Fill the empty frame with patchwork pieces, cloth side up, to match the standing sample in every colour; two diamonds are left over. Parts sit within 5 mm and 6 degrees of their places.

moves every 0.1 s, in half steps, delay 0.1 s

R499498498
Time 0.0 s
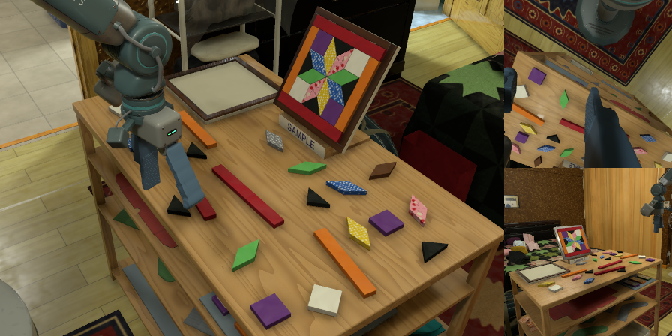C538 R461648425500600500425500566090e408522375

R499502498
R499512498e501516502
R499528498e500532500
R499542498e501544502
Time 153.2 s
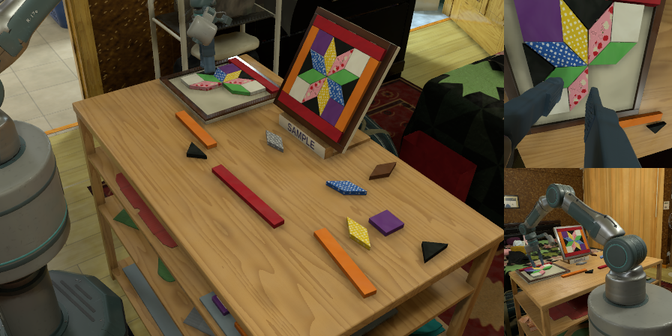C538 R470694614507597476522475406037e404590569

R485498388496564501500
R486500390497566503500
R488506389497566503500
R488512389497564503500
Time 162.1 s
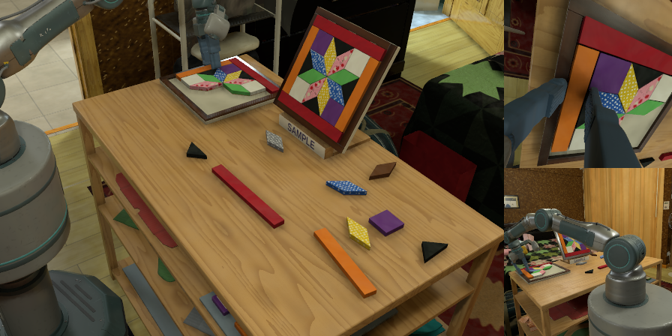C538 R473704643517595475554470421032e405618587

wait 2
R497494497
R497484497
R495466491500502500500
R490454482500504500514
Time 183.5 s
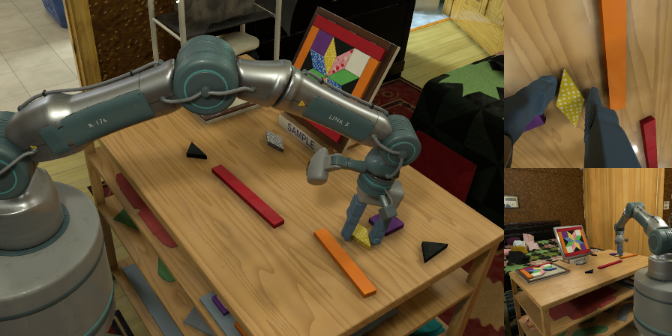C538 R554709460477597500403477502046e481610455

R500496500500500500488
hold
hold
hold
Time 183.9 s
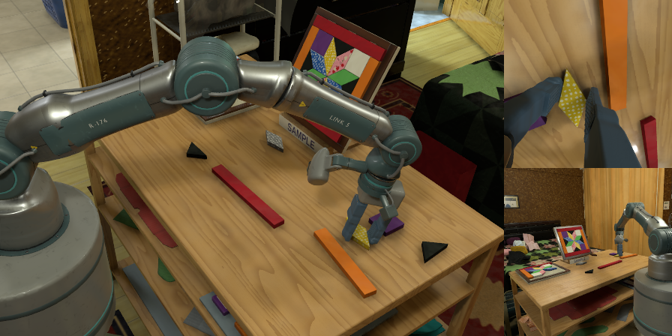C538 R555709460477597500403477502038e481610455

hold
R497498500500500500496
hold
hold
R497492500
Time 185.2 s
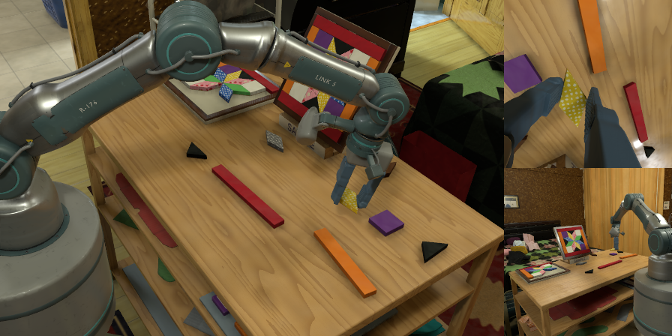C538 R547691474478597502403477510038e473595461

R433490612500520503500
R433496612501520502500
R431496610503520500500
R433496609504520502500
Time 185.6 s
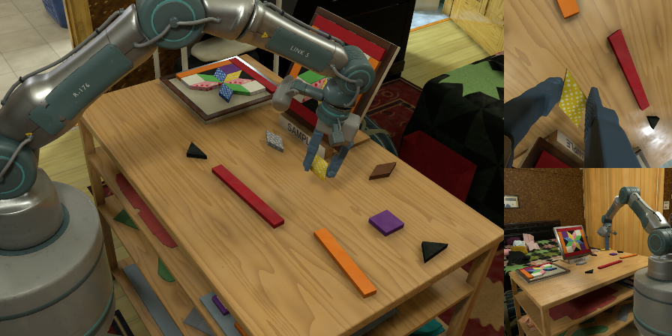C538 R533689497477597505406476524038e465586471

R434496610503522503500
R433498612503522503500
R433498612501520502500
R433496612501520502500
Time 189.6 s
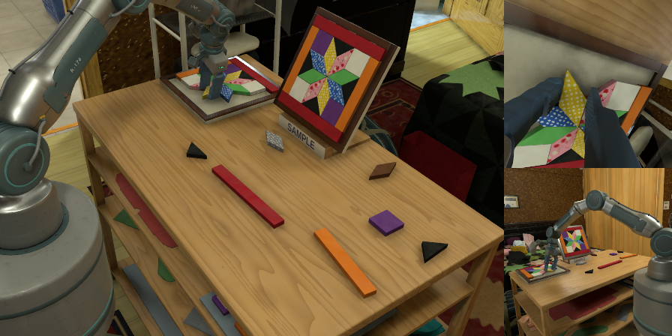C538 R467704610484595525447470579038e434596523

R500496503
hold
hold
R500498497500500500510
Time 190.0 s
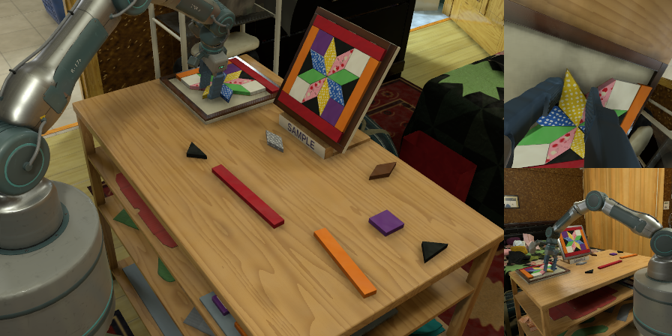C538 R467704611484595525447470579038e434597524

R500498497500500500505
hold
hold
hold
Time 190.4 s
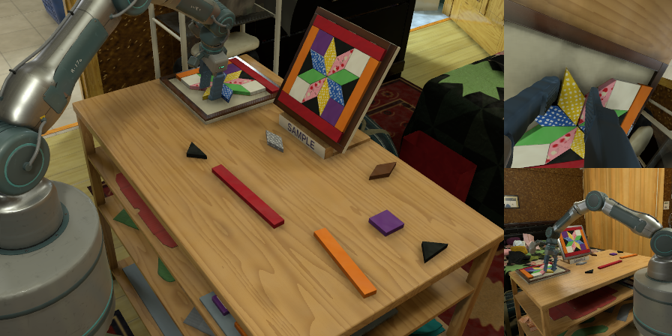C538 R467704611484595525447470579043e434597524

hold
R499492498
R499484498
R500468494500498500500
R498454486500492500504
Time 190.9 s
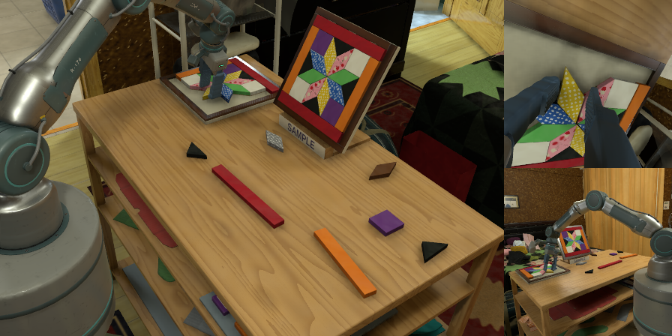C538 R467703611484595525446470579043e433596523

R496452461500478500500
R493460434499464498500
R492474409499450498500
R489488393497440500500
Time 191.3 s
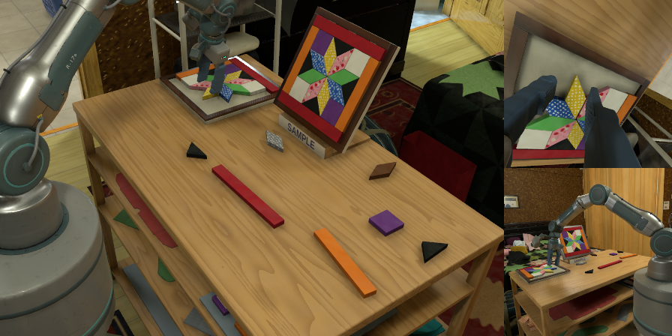C538 R466694602481596521432471567047e432589518

R489496387496434498500
R490498384497434497500
R488498383497434497500
R488502383496434498500
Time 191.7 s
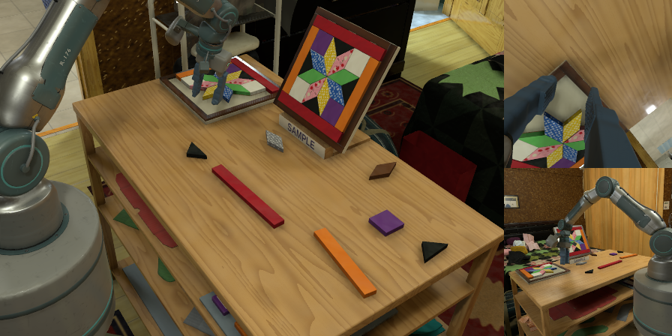C538 R464694575475597508406474524047e432578507

R488508386496434498500
R488514386497434497500
R488516383497434497500
R488520386497434497500
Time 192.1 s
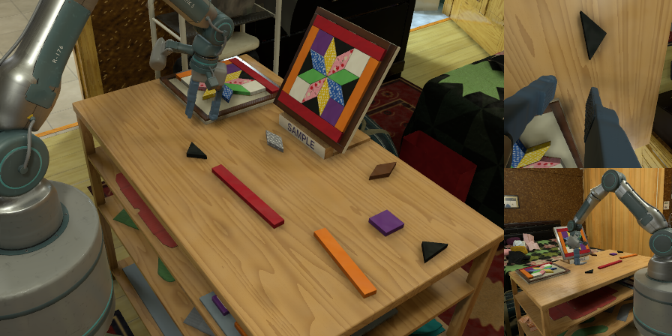C538 R462696554476597497404476483047e430573501

R490522394499440498500
R491518410499448498500
R494510439499464498500
R497506466499482498500
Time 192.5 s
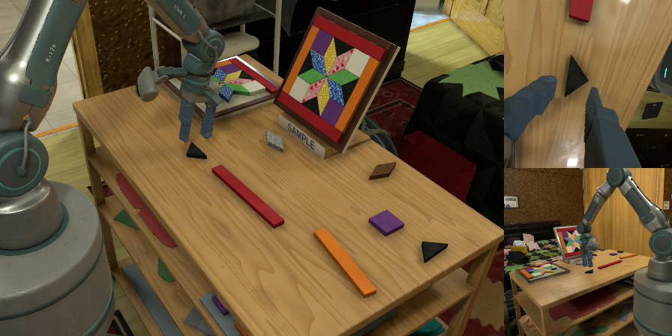C538 R460700534480597488419477446047e429568494

R498502486499492498500
hold
hold
hold
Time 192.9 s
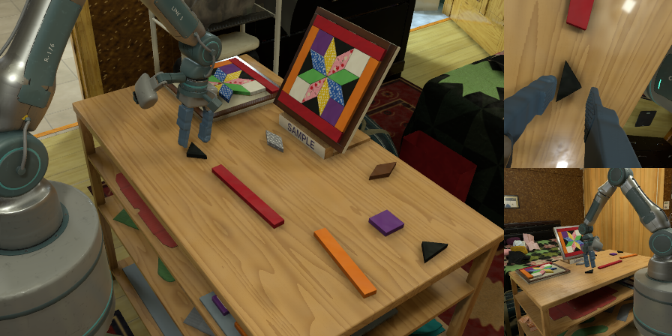C538 R460701531482597487422478442047e428567493

hold
R497498500
hold
R497498500
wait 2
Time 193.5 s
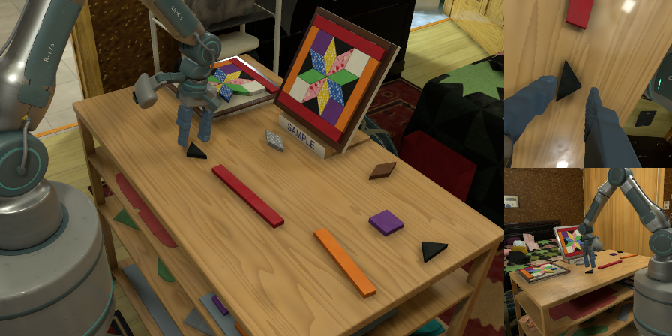C538 R459701532482597487422477442047e428567493

R499500498500502500500
R500502500
R500510500500502500500
R500516500500502500500
R499522498
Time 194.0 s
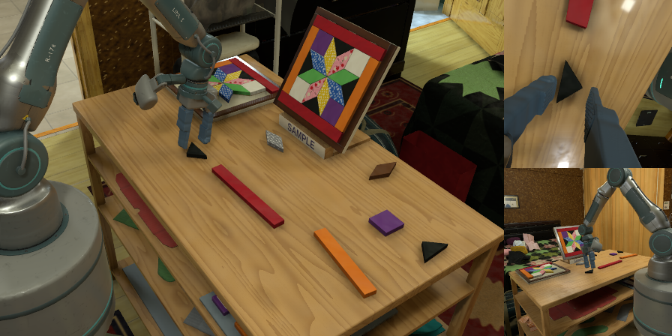C538 R459702532482597487421477443047e429568494

R499524498
R499524498
R500520500
R499512498
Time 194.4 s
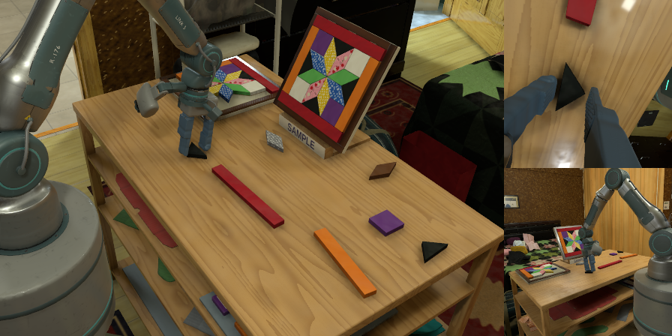C538 R459708532481597487421477443047e431570496

R499504498
hold
R500498500
R500498500500500500487
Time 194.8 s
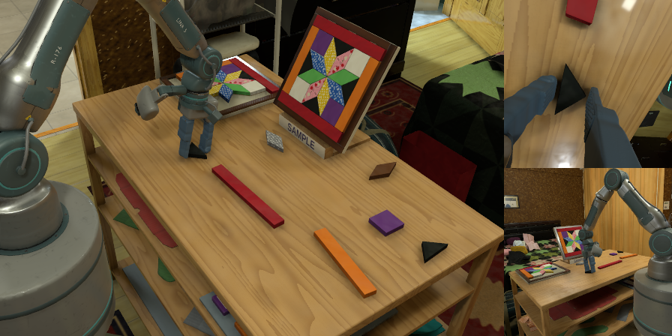C538 R459709532481597487421477443047e432571497

R500498500
hold
hold
hold
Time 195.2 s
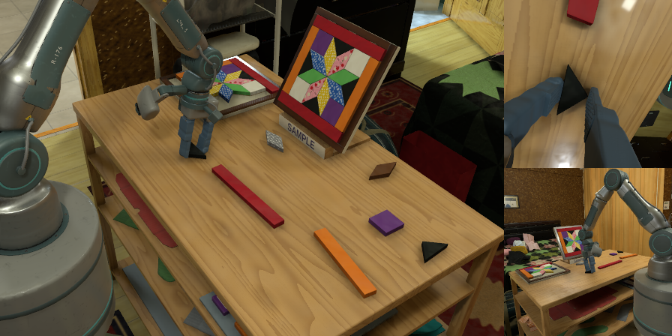C538 R460709532481597487421477443037e432571497

hold
R499498498500500500495
hold
hold
R499492498
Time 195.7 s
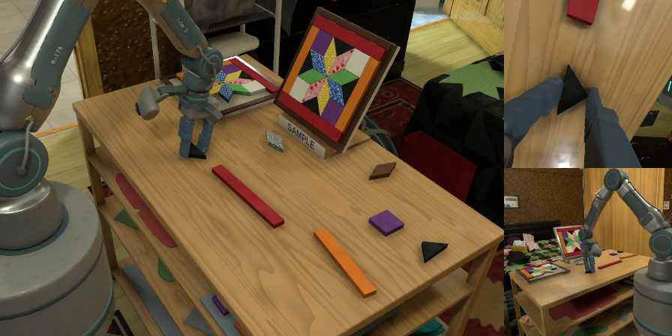C538 R460709532481597486421477443037e432571497

R500484500
R500466503500502500500
R502450511500508500500
R510440533500522500500
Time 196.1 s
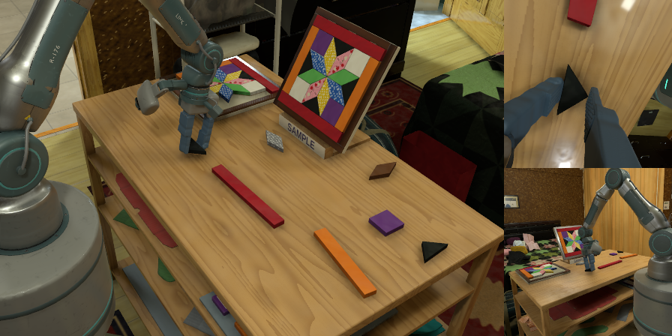C538 R460705533481597487420477444037e431570496

R522440558500536500500
R531456582500550500500
R536476596500560500500
R538490605501564502500
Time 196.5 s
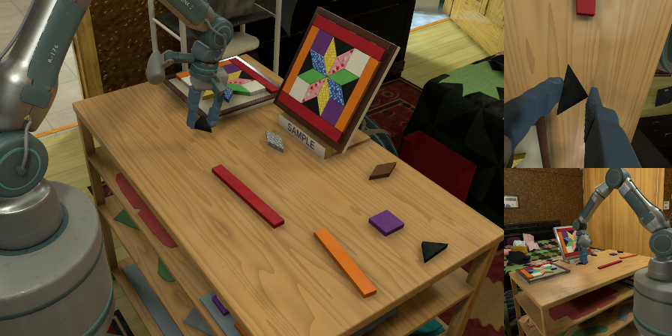C538 R465694546478597492407477470037e430569496

R539496606503564500500
R541498605502564499500
R538500605502566499500
R539506606503566500500
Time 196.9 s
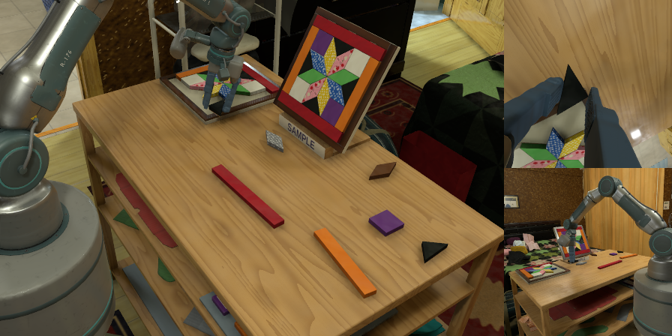C538 R475694572477597503405477522037e437581507

R539512606504566499500
R541518605503566497500
R540520603502564499500
R536518596502558499500
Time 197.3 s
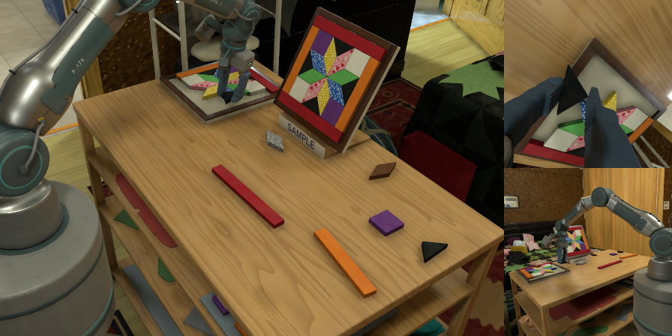C538 R482696591481597512423477559037e440591514

R531516582503550497500
R520510554503534497500
R511504528503518497500
R504500510502508499500
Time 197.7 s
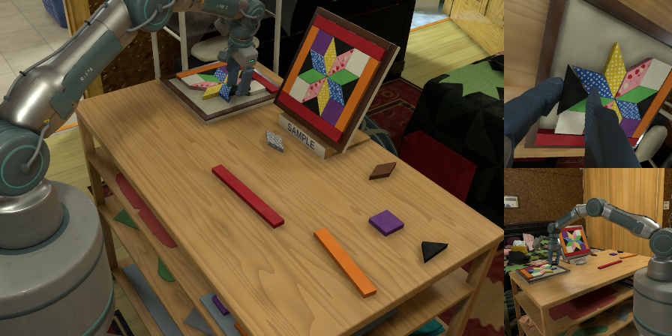C538 R488700606486597518444477580037e443604522

hold
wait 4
R500496497
hold
hold
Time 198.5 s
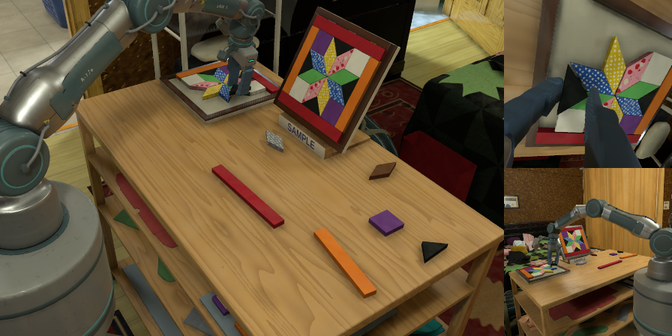C538 R488700607487597519446477581037e443605523

hold
R500498497
R499500498
R499506498
R499510498
R499512498
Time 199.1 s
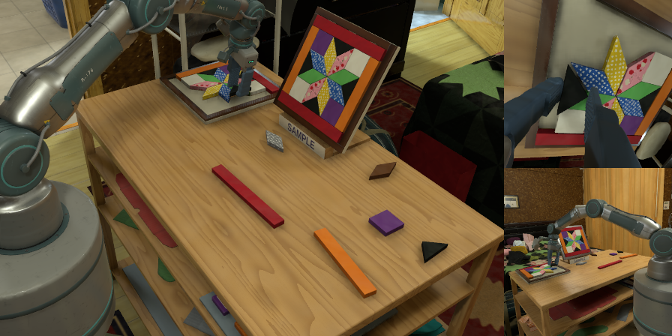C538 R488701607487597519446477581037e443606523

R499512498
R497510500
R497506500
R496502501502500499500
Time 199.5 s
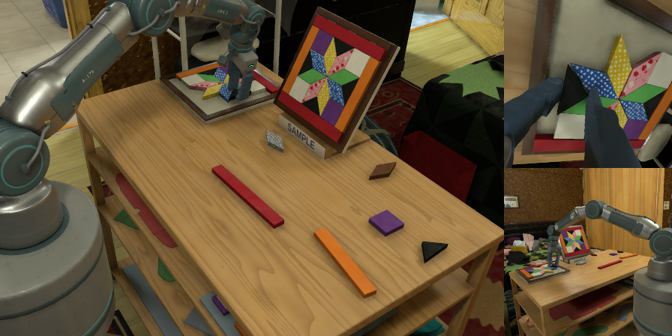C538 R488704608487597519446477581037e443607524

R496500501
R496498501
hold
hold
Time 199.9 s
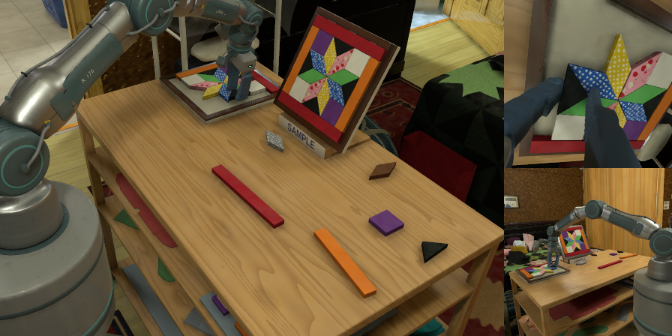C538 R488704608487597519446477581037e443607524

R499496498500500500510
R499496498500500500505
hold
hold
hold
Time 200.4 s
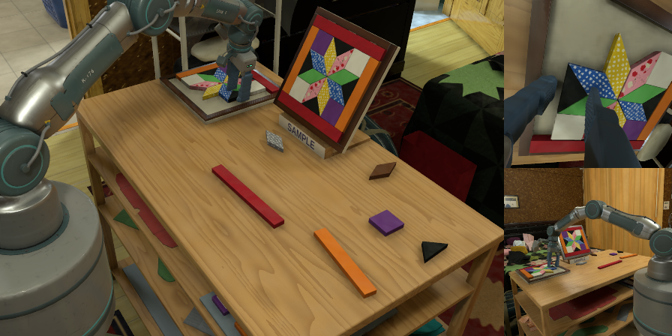C538 R488704608487597519446477581042e443607524

hold
R499492498
R499482496
R501462492
R506442479500500500521
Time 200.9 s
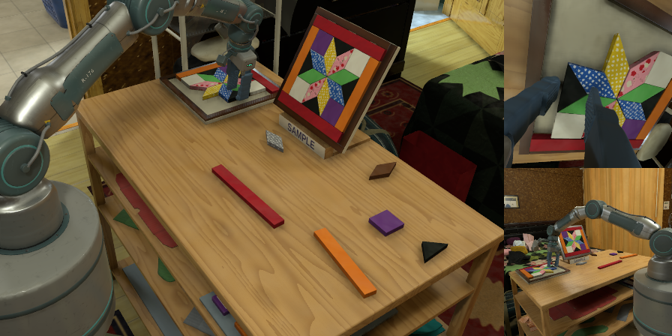C538 R488703608487597519446477581042e443607524

R515436450
R528442420
R541462395
R553480385
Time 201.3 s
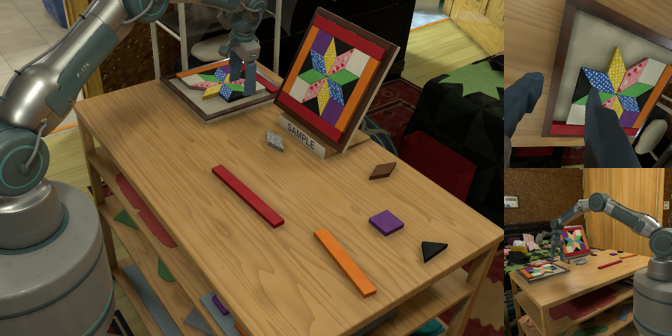C538 R491692599487597519446477581063e442596517

R561494381
R565498385
R570498389498502501500
R573498392500506500500
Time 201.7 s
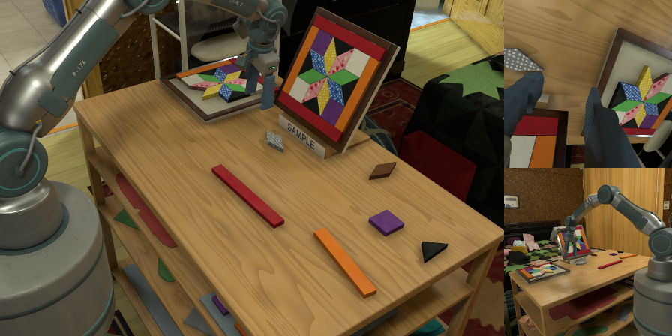C538 R503689575487597520446476581063e447587503

R577498393499518498500
R579498396497530500500
R581496398497542500500
R582498399497552500500
